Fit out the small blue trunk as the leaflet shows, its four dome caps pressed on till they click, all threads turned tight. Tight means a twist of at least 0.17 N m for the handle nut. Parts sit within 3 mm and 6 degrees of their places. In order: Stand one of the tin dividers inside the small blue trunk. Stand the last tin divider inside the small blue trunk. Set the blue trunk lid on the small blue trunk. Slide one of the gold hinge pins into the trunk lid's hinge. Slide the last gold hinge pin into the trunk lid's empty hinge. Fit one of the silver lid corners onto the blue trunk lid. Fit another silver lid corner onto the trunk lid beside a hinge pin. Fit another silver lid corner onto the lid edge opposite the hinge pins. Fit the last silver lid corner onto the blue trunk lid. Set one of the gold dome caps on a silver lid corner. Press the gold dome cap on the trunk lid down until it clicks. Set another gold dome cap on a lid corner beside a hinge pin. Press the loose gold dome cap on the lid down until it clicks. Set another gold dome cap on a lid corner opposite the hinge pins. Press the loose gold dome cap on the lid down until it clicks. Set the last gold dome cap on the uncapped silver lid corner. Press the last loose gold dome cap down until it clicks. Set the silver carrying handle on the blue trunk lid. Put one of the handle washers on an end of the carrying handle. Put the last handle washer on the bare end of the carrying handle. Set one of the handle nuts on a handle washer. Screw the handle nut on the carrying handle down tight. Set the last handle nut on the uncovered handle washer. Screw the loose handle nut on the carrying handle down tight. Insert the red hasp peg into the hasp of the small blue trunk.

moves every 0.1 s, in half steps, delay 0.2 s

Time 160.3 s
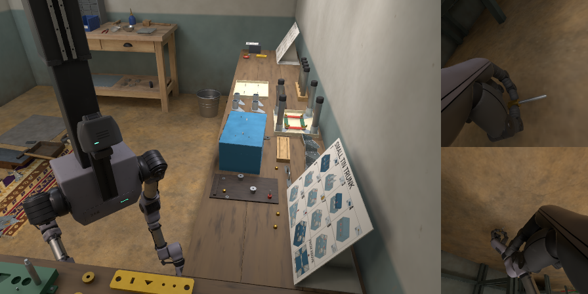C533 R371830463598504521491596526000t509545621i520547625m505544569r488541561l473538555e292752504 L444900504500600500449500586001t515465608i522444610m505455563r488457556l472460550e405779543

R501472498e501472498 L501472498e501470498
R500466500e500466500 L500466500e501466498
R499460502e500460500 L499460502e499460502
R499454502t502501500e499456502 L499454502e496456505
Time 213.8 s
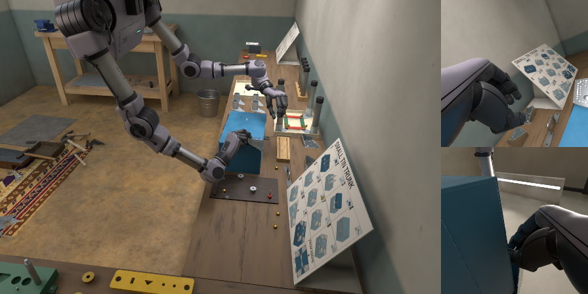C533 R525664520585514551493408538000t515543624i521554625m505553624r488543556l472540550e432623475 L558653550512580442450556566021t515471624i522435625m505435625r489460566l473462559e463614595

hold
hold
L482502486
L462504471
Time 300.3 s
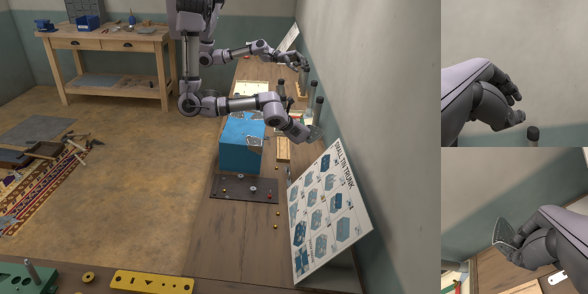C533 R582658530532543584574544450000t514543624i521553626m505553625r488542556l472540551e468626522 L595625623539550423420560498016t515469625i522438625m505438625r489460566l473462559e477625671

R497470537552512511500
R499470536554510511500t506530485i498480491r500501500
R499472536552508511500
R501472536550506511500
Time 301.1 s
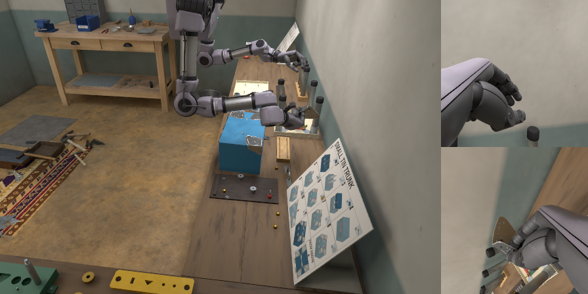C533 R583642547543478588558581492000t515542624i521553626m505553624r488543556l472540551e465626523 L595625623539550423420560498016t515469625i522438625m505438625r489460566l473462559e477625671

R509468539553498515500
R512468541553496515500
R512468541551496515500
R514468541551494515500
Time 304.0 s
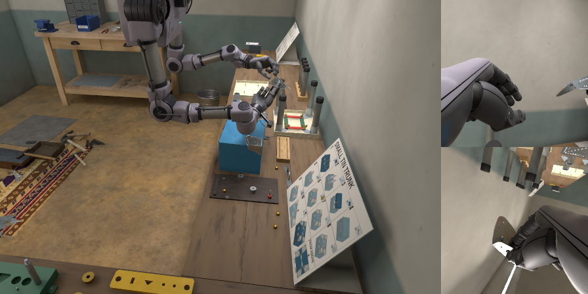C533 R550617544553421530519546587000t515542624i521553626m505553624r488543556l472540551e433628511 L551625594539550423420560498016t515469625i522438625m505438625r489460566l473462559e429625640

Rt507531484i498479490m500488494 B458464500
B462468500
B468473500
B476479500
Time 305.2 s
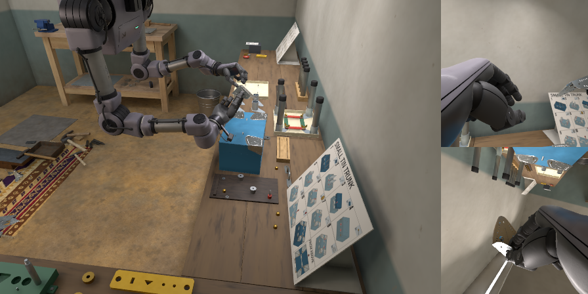C533 R517617523553421530519546587000t515542624i521552626m505553625r488543556l472540551e404628492 L518625573539550423420560498016t515469625i522438625m505438625r489460566l473462559e400625621

hold
R500516500 L498502484491502495500
R498530498 L497502464482506488500
R497534496 L497504448474508483500
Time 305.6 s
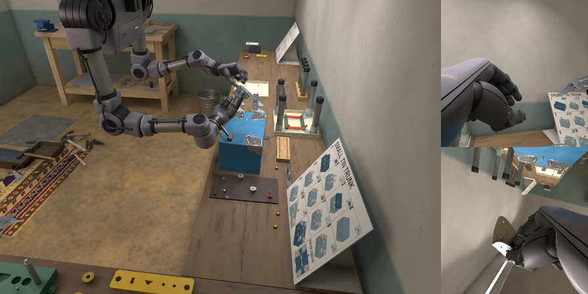C533 R517619523554421530519546587000t515542624i521552626m505553625r488543556l472540551e404628492 L517625572539547421421561497016t515469625i522438625m505438625r489460566l473462559e400625620

R500530498 L496504440469510480500
R500518500 L495506436467510480500
L497504434465510479500
R500502498 L498500442467510480500
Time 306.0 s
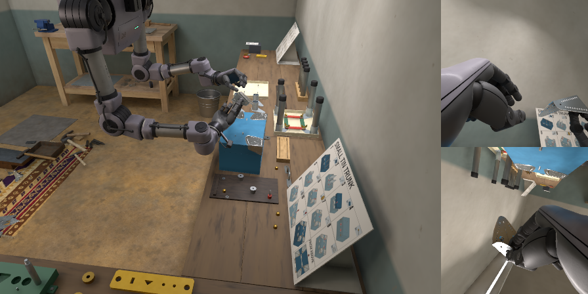C533 R516625523553421530519546587000t515542624i521552626m505553625r488543556l472540551e405628491 L517625559539524411429570488016t515469625i522438625m505438625r489460566l473462559e403626617

L500498458476508485500
L498500474486506490500
hold
hold
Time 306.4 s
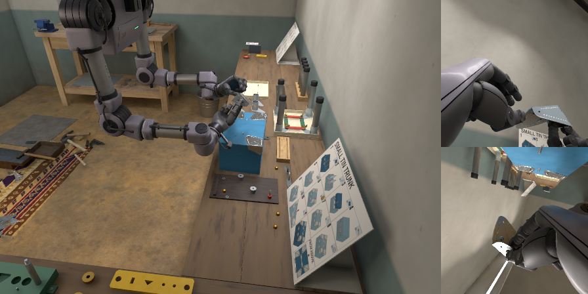C533 R516625522553421530519546587000t515542624i521552626m505553625r488543556l472540551e405628491 L516624548536503407437574478016t515469625i522438625m505438625r489460566l473462559e409628609

hold
L508498485500498502500
L514496472500494502500
L514498468
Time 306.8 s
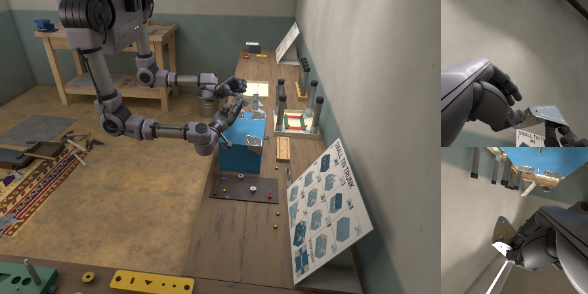C533 R516625523553421530519546587000t515542624i521552626m505553625r488543556l472540551e405628491 L517624547536503407437574478016t515469625i522438625m505438625r489460566l473462559e409628608

L510500472
L511500476
L509500477
L504500485
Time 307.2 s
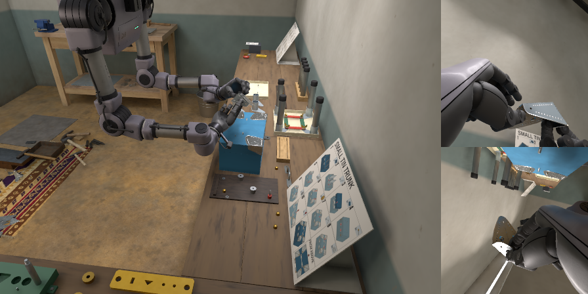C533 R516625523553421530519546587000t515542624i521552626m505553625r488543556l472540551e405628491 L519624541538503408437574476016t515469625i522438625m505438625r489460566l473462559e411628601

L501500496
Rt505530484m500489494
hold
Lt500497500i500501500m500501500
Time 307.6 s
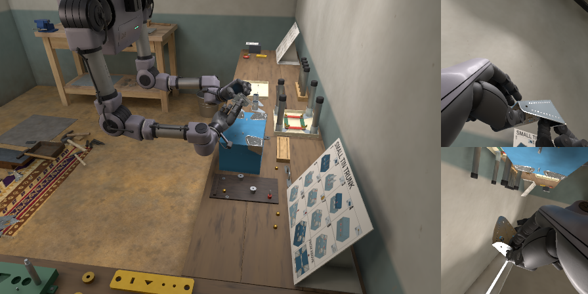C533 R516625523553421530519546587000t515542624i521552626m505553625r488543556l472540551e405628491 L520624539538503408437574477016t515469625i522438625m505438625r489460566l473462559e412628599

Lt500493500i500505500m500505500
hold
Lt500494500i500505500m500505500
Lt500494500i500505500m500505500
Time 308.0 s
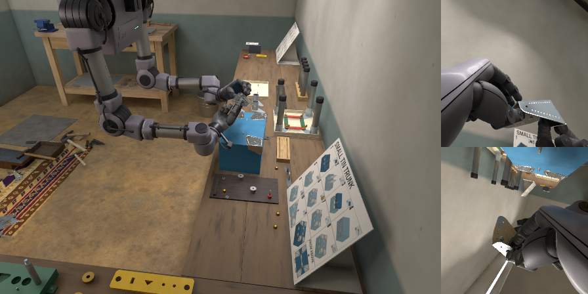C533 R516625523553421530519546587000t515542624i521552626m505553625r488543556l472540551e405628491 L520624539538503408437574477007t515463625i521441625m505441625r489460566l473462559e412628599

Li500505500m500505500
Lt500498499i499505500m500505500
Lt501492497i500503499m500502498
Lt503480491i499508496m500507495r500500498l500500498
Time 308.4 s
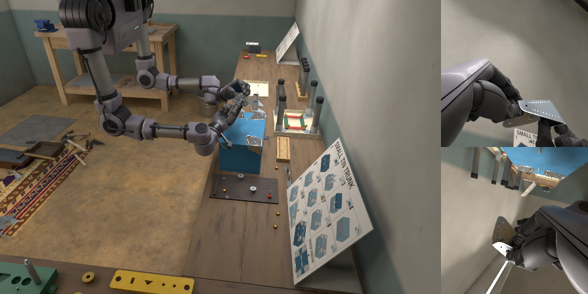C533 R516625522553421530519546587000t515542624i521552626m505553625r488543556l472540551e405628491 L520624539538503408437574477000t515460625i521446626m505446626r489460566l473462559e412628599

Lt504469485i499512494m500512493r500500497
Lt505468484i499514493m500514493l500500497
R500500500t505523490i499483493m500492496 Li499515493m500514492r500500497
Rt501508497i500494498m500497499 Lt505470485r500500497l500500498
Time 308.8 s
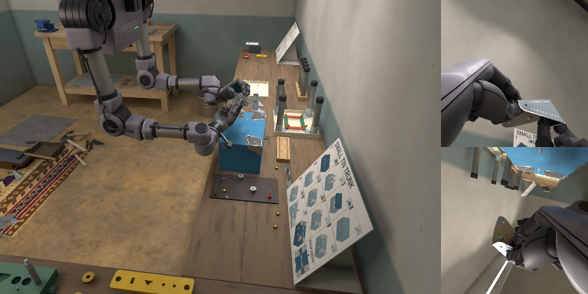C533 R516625523553421530519546587000t515542624i521552626m505553625r488543556l472540551e405628491 L520624539538503408437574477000t514457624i521447625m505446625r489460563l473462557e412628599

Rt500499500i500501500m500501500 Lt505471485l500500498
Lr500500497l500500498
Ri500501500
Rt500500499m500501500 Lr500499497l500499498
Rt500497499i500502499m500503499
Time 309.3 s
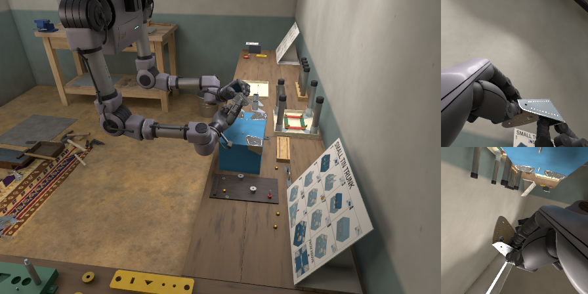C533 R516625523553421530519546587000t515540624i521555626m505555625r488543556l472540551e405628491 L520624539538503408437574477000t514457624i521446625m505446625r489460559l473462554e412628599

Rt500493500i501508499m500507499r500499503l500499502
Rt500490500i501512498m500509500r500498506l500499504 Lr500499499l500499498
Rt500491501i501509500m500508501r500497507l500499504
Ri500504500m500504500r500498506l500499505
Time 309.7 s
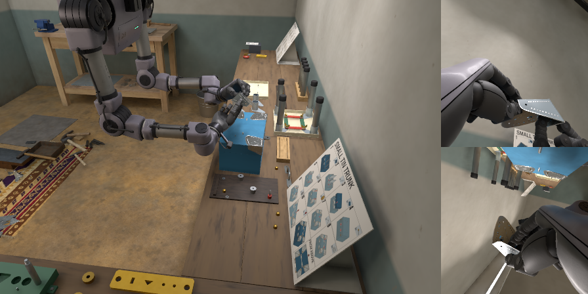C533 R516625523553421530519546587013t515534624i522562625m505561625r488542559l473539553e405628491 L520624539538503408437574477000t514457624i521446625m505446625r488459557l473461552e412628599

Rm500501500r500499504l500499504 Lr500499499l500499499
Ri500499500l500499504
hold
Rr500500501
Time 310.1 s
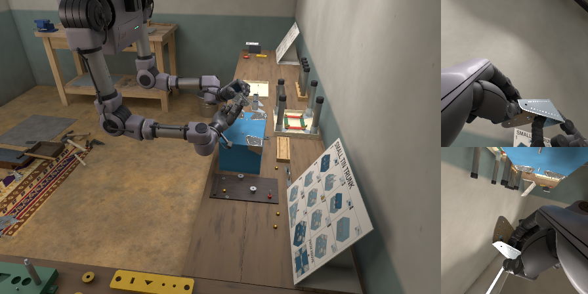C533 R516625523553421530519546587022t515529625i522565625m505565625r489540565l473537559e405628491 L520624539538503408437574477000t514457624i521446625m505446625r488457556l472460550e412628599

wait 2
R485522492 L504496501
R469542478 L506492503
R457544451497502494500 L503494508502500498500
R456532429492502487500 L495502507503498495500
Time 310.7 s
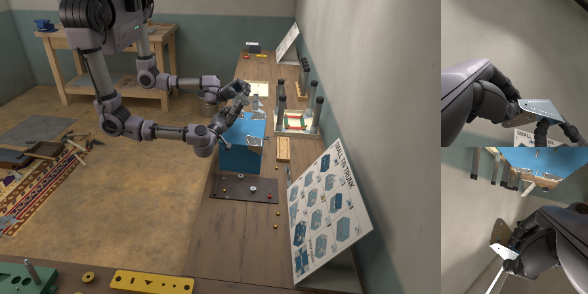C533 R513630521553421530519546587022t515528625i522565625m505565625r489540566l473537560e403628488 L521623540538503408437574477000t514457624i521446625m505446625r488457556l472460550e412628599

R462520430485506476500 L478526499509496489500
R472508445479508465500 L458554488516494482500
R483502464476508457500 L449568483519494477500
R490500471476508455500 L449570479519494475500
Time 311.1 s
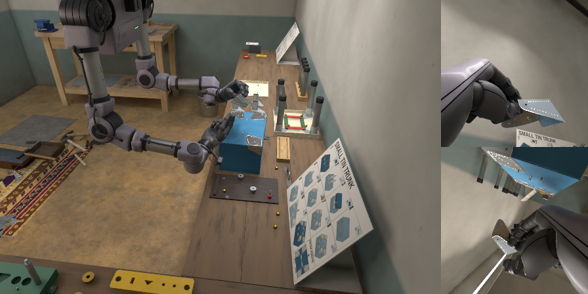C533 R504634507541417537531551580022t515529625i522565625m505565625r489540566l473537560e401627476 L516629539541507409444581481000t514457624i521446625m505447625r488457556l472460550e410628600

R495498476476508455500 L450570474519494475500
R496496482475506453500 L454570474519494477500
R498494486475504451500 L463566477517496479500
R501494492475504453500 L476556483514498484500
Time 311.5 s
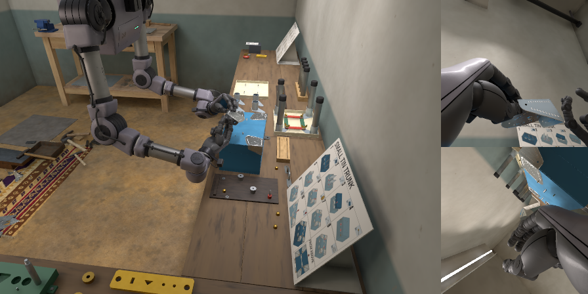C533 R501634502513416552553550568022t515528625i522565625m505565625r489540566l473537560e408625470 L505645534548512413461591491000t514457624i521446625m505447625r488457556l472460550e407628598

R501494496477502453500 L488550489509500491500
R502494500477500453500 L497544492503500495500
R505494503477500453500 L505530493502500498500
R505496505477498453500 L507518491
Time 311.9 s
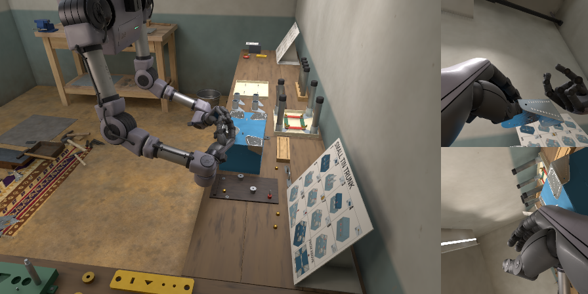C533 R500633502485426566570539559022t515528625i522565625m505565625r489540566l473537560e417622468 L502656532550513415469595496000t514457624i521446625m505447625r488457556l472460550e412628596

R505496509477498451500 L507506489
R506496511477498453500 L509496489
R506498513479496452500 L507494489
R506500515479496450500 L505496489
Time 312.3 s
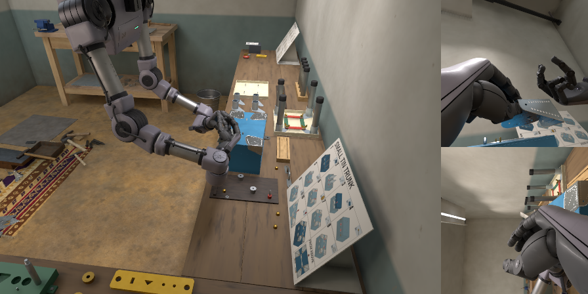C533 R500633504462448576581521555022t515528625i522565625m505565625r489540566l473537560e426620468 L504658529550514415469595497000t514457624i521446625m505447625r488457556l472460550e415628595

R509502519479496450500 L505498491
R509506519481496450500 L503498494i499516492
R509508521481494450500
R509508523481494452500 L500500500
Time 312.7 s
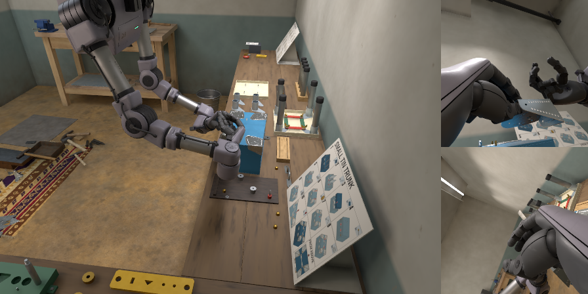C533 R501635508445478581583498556022t515528625i522565625m505565625r489540566l473537560e434616470 L505657527550514415469595497000t514457624i521447625m505447625r488457556l472460550e416628594

R511510523481494450500 L496502503
R513512522483494448500 L497504506
R515514524485494450500 L495506509
R516516526485494450500 L493508511
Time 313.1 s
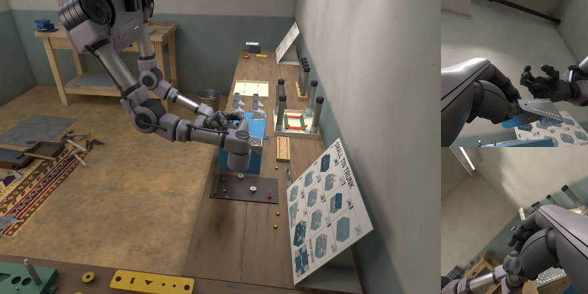C533 R504638513440511579575476561022t515528625i522565625m505565625r489540566l473537560e441614474 L504658528550514415469595497000t514457624i521446625m505447625r488457556l472460550e416628594

R518516526485492450500 L490510515
R519518524485492450500 L490510517
R522518525485492450500 L491510519
R522520525485492450500 L488510518t506472486
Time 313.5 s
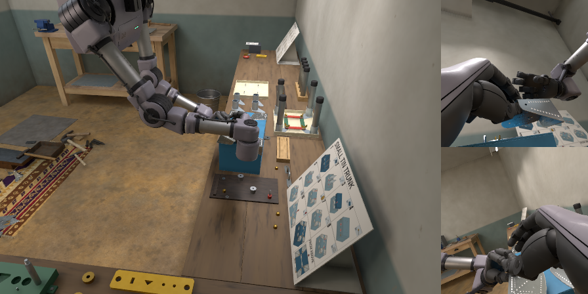C533 R508643518445541573559457568022t515528625i522565625m505565625r489540566l473537560e446611479 L502660531550514415469595497000t514457624i521446625m505447625r488457556l472460550e415628596

R524518525487490449500 L488510518
R526520525489490449500 L492508515
R528518525489490449500 L495506511
R525518523489488451500 L499502504
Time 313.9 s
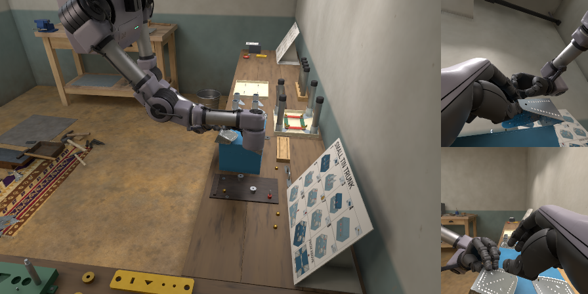C533 R513649523462566565535446576022t515528625i522565625m505565625r489540566l473537560e450609485 L500662535550514415469595497000t515457624i521446625m505447625r488457556l472460550e414628599

R523516519490490459500
R519510518494494471500
R512506511496498484500
R503502504
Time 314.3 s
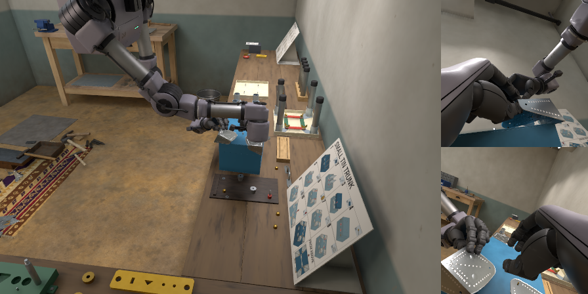C533 R519652527480579558512443581022t515528625i522565625m505565625r489540566l473537560e453607489 L500662535550514415469595497000t515457624i521446625m505447625r488457556l472460550e414628599

hold
R500500498500500500500
hold
hold
L502500500500500498500
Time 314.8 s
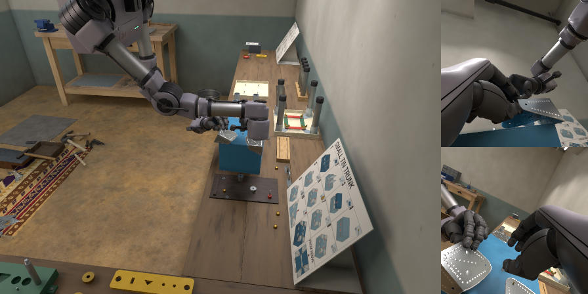C533 R520653527481580557511444582022t515528625i522565625m505565625r489540566l473537560e453607490 L500662535550514415469595497000t515457624i521446625m505447625r488457556l472460550e414628599

L506502501499498496500
L508502501497498494500
L506502501497498494500
L504502501
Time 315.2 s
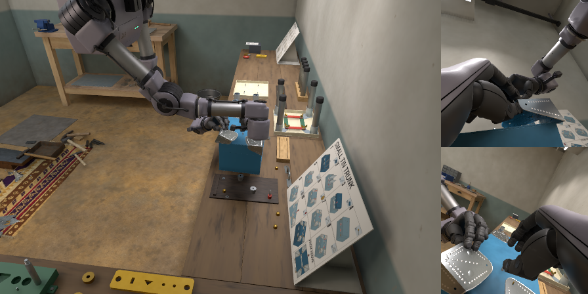C533 R520653527481580557511444582022t515528625i522565625m505565625r489540566l473537560e453607490 L501662535551512415471596496000t515457624i521446625m505447624r488457556l472460550e417628599

L502504500
L500506500
L498506500
L500506500
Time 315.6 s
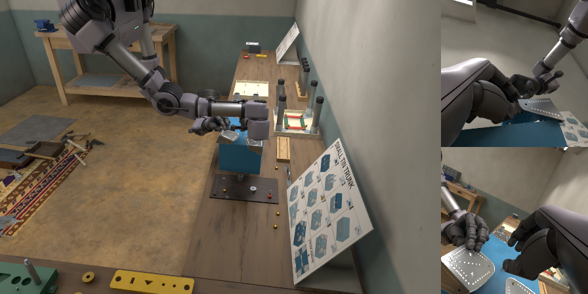C533 R520653527481580557511444582022t515528625i522565625m505565625r489540566l473537560e453607490 L502663536552510415473596495000t515457624i521446625m505447624r488457556l472460550e419628598

L500506500
hold
L500502500
hold
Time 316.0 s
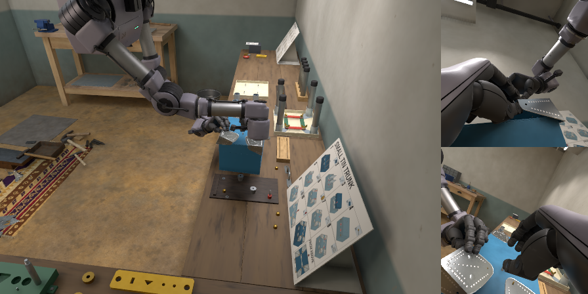C533 R520653527481580557511444582022t515528625i522565625m505565625r489540566l473537560e453607490 L501664536552510415473596495000t515457624i521446625m505447625r488457556l472460550e420628598

hold
R488508516
R478518529
R476528530500498500500
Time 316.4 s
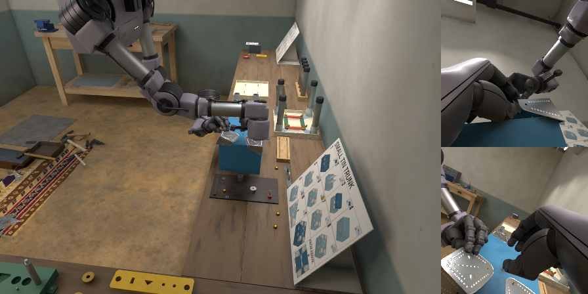C533 R519653528481580557511444582022t515528625i522565625m505565625r489540566l473537560e452608491 L502664535552510415473596495000t515457624i521447625m505447624r488457556l472460550e421628598

R484532518
R493532509
R496528503
R500520500
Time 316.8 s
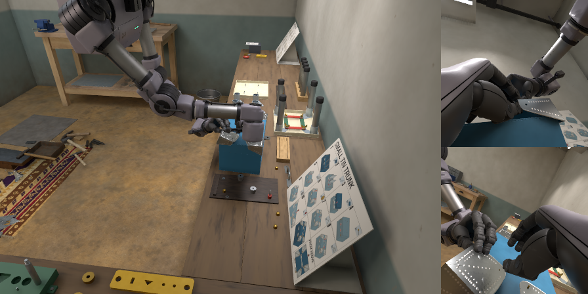C533 R515660533481580557510444582022t515528625i522565625m505565625r489540566l473537560e450609493 L501664536552511415473596495000t515457624i521447625m505447624r488457556l472460550e421628598

R502514500
R502510500
R498512500
hold
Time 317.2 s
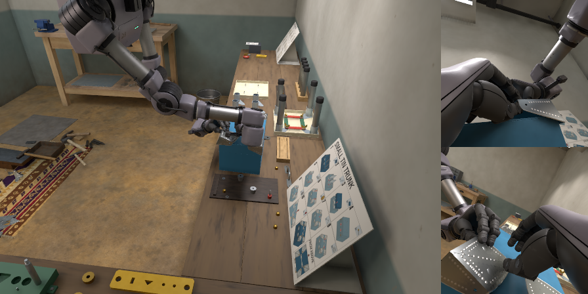C533 R515663533481580557510444582019t515531624i522565625m505565625r489540566l473537560e452608493 L501664536552511415473596495000t515457624i521447625m505447625r488457556l472460550e421628598

Rt500495501
hold
Rt499493501 Lt504472486i499516492
Rt499492501 Lt503479490i499512494m500511494
Rt499491502 Lt501492497i500504498m500504498
Rt499491502 Lt501500500i500499500m500499500
Rt499490502 Lt501500500
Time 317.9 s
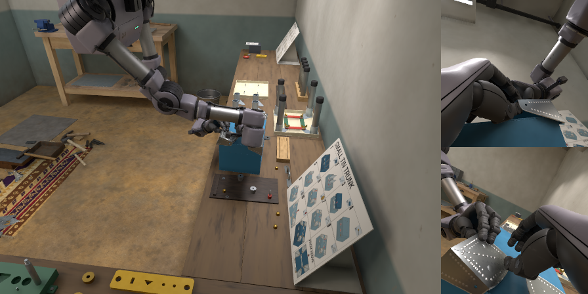C533 R515664533481580557510444582018t515533623i522565625m505565625r489540566l473537560e452607493 L501664535552511415473596495000t515458624i521447624m505447625r488457556l472460550e421628598

Rt499490502 Lt500500499i500499500m500499500
Rt499489502 Lt500500499i500499500m500499500
Lt500501499i500497500m500498500
R496506501t498489502 Li500499500
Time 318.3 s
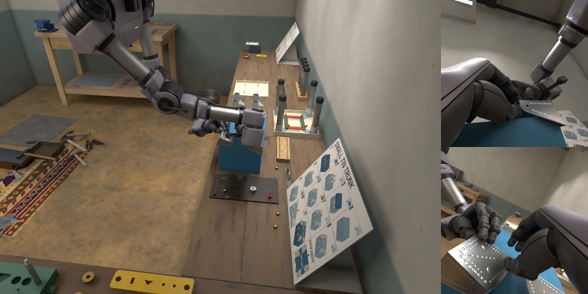C533 R515664533481580557510444582019t516532623i522565625m505565625r489540566l473537560e452607493 L501664536552511415473596495000t515460624i521445625m505445625r488457556l472460550e421628598

Rt498488502 Lt499501500m500499500
Rt498488503 L496502503
Rt498487503 L495502505m500501500
R496508501 L495502507
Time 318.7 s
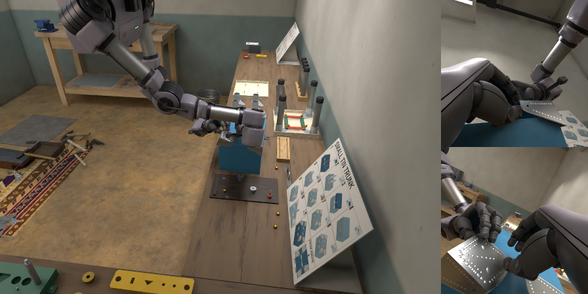C533 R515663533481580557510444582019t516531624i522565625m505565625r489540566l473537560e453607493 L502664536552511415473596495002t516461624i521444625m505443625r488457556l472460550e420628598

Rt497486502 L495502509
R496510501 L495502511t498501500
Rt497485501 L493500509
R496510501 L493498509
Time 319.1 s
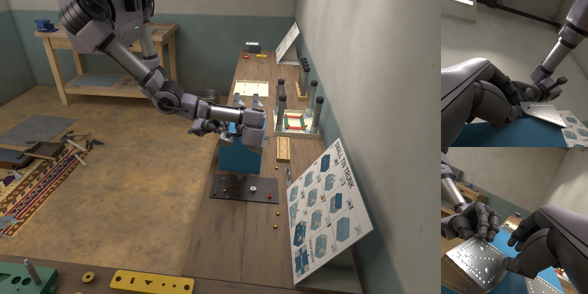C533 R515664533481580557510444582019t516531625i522565625m505565625r489540566l473537560e453607493 L501665537552511415472596495003t516462624i521444625m505444625r488457556l472460550e419628600

R494512501t496484501 L493500511t499498499
Rt496484502 L492500513t500497499
R496506501t496485502 L490496514
R496490501 L488498518t501498500m500499500r500501502l500501501
